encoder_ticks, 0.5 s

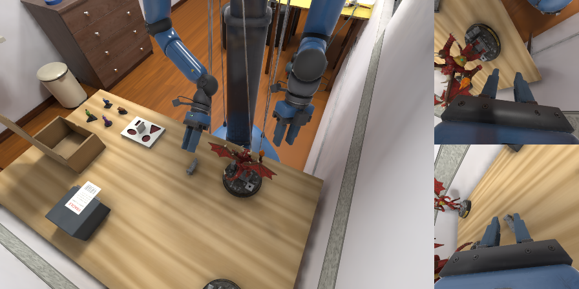R joints -44 -33 113 -58 -59 -61, 363 -163 76, 82 -21 -54, -52 -68 -52, 31. L joints -15 -21 136 0 -94 40, 356 142 153, 34 -9 -93, -37 90 -22, 34. Torso joints 729. Base. Camera 751 13 687, -55 -11 -83, -13 99 -4
1543,1676,3331,1391,1381,1359,31,1876,1807,3597,2047,977,2497,34,729,0,0,2048

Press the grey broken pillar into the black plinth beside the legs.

1490,1673,3278,1341,1414,1178,31,1876,1807,3597,2047,977,2497,34,729,0,0,2048
